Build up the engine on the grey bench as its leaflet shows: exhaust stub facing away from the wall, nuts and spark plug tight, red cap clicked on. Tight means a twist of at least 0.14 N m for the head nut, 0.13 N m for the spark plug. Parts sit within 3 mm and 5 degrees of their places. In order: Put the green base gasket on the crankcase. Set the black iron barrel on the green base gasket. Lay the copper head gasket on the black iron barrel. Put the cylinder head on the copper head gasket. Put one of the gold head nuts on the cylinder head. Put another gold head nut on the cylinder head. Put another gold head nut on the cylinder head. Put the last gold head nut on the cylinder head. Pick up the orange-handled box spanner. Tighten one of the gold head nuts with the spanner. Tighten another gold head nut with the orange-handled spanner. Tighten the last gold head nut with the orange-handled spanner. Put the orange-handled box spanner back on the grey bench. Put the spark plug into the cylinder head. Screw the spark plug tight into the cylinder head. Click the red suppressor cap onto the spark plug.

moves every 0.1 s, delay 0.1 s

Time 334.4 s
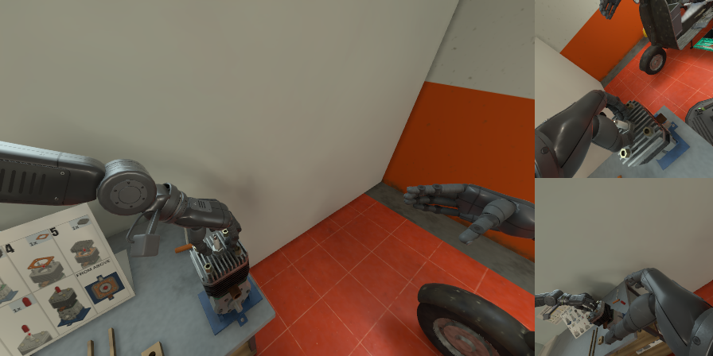C537 R575566312403518485486506599096t515488623i521606624m504606625r487607622l472604602e623512234 L473595314500600500410500457029t515476625i524431626m506431626r490459566l478461559e394506269

L498500500500487500500
L499500500501487500500e525477494
L499499500500487500500e517485495
L499499500500487500500e510491497
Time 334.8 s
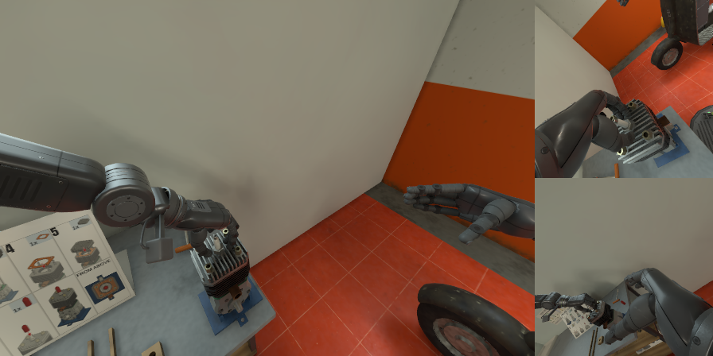C537 R575566312403518485486506599096t515488623i521606624m504606625r487607622l472604602e623512234 L472595314500600500419500442029t515476625i524431626m506431626r490459566l478461559e404497267

L498499500500487500500e508494498
L499500499500483500500e495504502
L499500500500477500500e480519507
L500499502500473500500e475528512
